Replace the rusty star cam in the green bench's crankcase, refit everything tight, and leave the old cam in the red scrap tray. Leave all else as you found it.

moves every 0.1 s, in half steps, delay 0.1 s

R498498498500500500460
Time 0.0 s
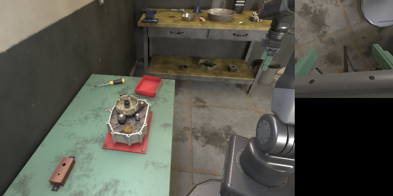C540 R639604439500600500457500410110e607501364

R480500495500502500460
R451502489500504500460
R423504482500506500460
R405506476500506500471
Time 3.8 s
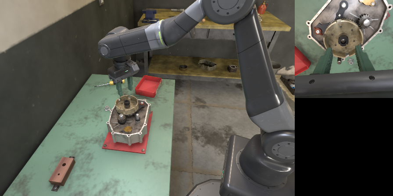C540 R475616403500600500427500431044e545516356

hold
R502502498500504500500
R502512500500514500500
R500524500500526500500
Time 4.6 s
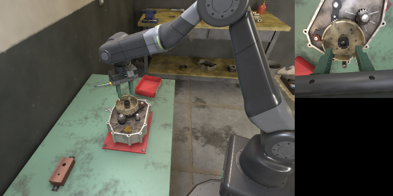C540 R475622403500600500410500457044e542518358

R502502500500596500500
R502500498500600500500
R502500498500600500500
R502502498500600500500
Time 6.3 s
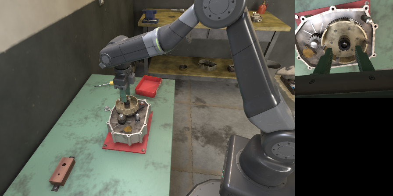C540 R475624403500600500523500597044e541518358

R500536500
R502540500
R502530500
R502516498
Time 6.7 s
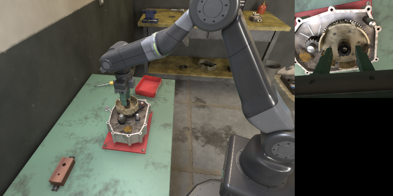C540 R475631403500600500523500597044e538521359

R502504498
hold
R502496500500500500460
R502498500500500500460
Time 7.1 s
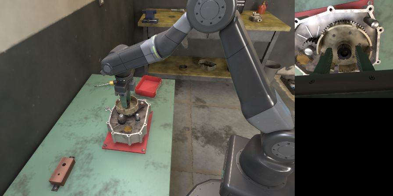C540 R475633403500600500523500597044e538521360

R502498500500500500460
R502498498500500500471
hold
hold
hold
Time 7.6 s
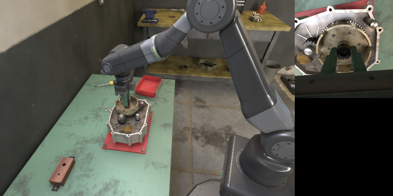C540 R475633403500600500523500597026e538521359

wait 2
R502498498500456500500
R502498498500412500500
R502500498500398500500
R502500498500396500500
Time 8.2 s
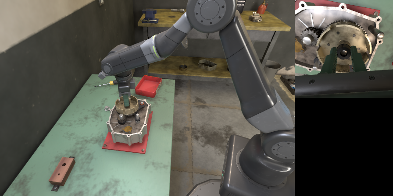C540 R475633403500600500471500596026e538521359

R502500498500396500500
R502500498500396500500
R502500498500396500500
R502500498500398500500
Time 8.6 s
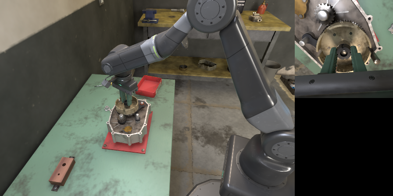C540 R475632403500600500411500546026e538521359

R502500498500398500500
R502500498500396500500
R502500498500396500500
R502500498500398500500
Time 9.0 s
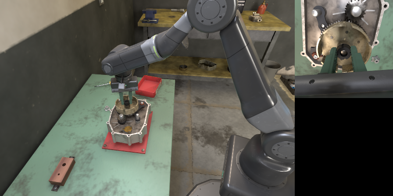C540 R475632403500600500405500469026e538521359

R502500498500398500500
R502500498500396500500
R502500498500396500500
R500502498500398500500
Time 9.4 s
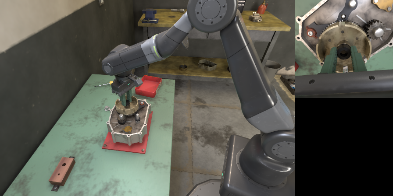C540 R475632403500600500456500410026e538521359

R500502498500398498500
R500502498500396498500
R500502498500396500500
R502502498500396500500
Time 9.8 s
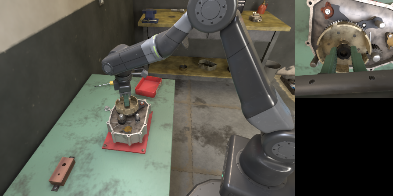C540 R475632403500600500533500405026e538521359

R502502498500396500500
R502502498500398500500
R500502498500398500500
R500502498500396500500
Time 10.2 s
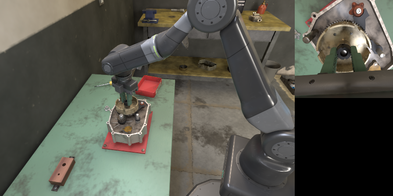C540 R475632403500600500590500457026e538521359

R502502498500396500500
R502502498500398500500
R502502498500398500500
R502504498500396500500
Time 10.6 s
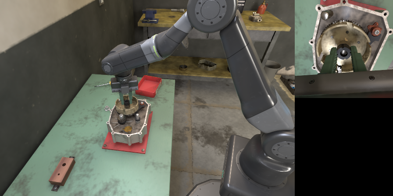C540 R475632403500600500594500534026e538521360

R502504498500396500500
R502504498500404500500
R502504498500442500500
R502504498500480500500
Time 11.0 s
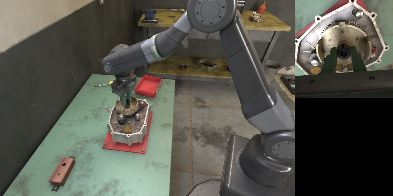C540 R475632403500600500554500584026e538521360

hold
hold
R502504498500502500510
R502504498500502500509
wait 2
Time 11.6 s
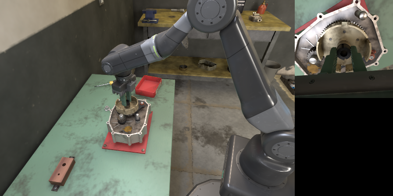C540 R475632403500600500553500585030e538521360

R500500498500508500500
R502494500500544500500
R502494500502584500500
R502496500502600500500
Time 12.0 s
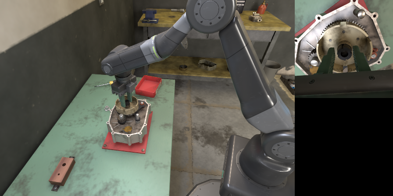C540 R475633403500600500571500570035e538521359

R500496500500602500500
R502496500500604500500
R502498498500604500500
R502500498500602500500
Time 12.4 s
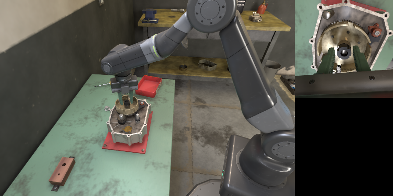C540 R475632403500600500600500498035e538521359

R500500500500602500500
R502498500500604500500
R502498500502604500500
R502498498502602500500
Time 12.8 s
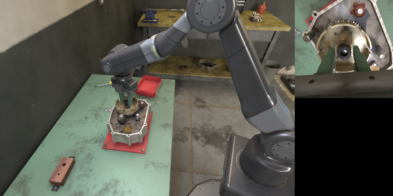C540 R475632403500600500569500427035e538521359

R502500498500602500500
R502498500500604500500
R502498500500604500500
R502498498500602502500
